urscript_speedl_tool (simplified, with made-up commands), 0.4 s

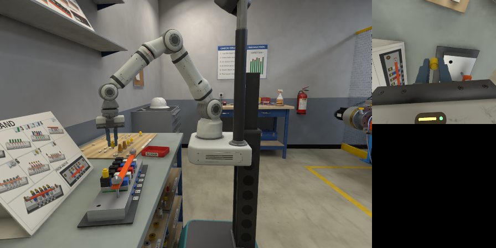R -327 231 836, 0 100 1, 96 0 28, 17. Base. Camera 347, 0 18 98, 100 2 0

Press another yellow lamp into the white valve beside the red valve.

speedl(in_tool([-0.227, 0.005, -0.033, -0.01, 0.01, -0.07]), a=5)
rq_move(237)
set_base([0.000, 0.000, 0.000])
